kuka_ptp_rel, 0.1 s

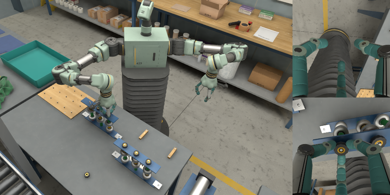R joints 86 50 -75 117 -132 127 13, 433 -238 170, 0 0 -100, -99 -16 0, 24, tips 0 -20 146, 18 9 146, -17 10 146. L joints 112 68 -94 123 -117 123 9, 376 330 238, 0 0 -100, 100 -9 0, 60, tips 0 37 146, 33 -19 146, -33 -19 147. Torso joints 348. Base. Camera 1282 -138 1136, -70 9 -70, 8 100 5

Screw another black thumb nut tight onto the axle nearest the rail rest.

R: PTP_REL {A1 -1.68, A2 -0.34, A3 2.10, A4 -0.01, A5 -2.03, A6 2.16, A7 11.12}
R: GRIP(8.9)
R: SET_middle({middle_x -0.8, middle_y -1.4, middle_z 0.9})
L: PTP_REL {A1 -0.09, A2 0.03, A3 -0.01, A4 0.04, A5 -0.02, A6 -0.10, A7 0.05}
L: GRIP(59.8)
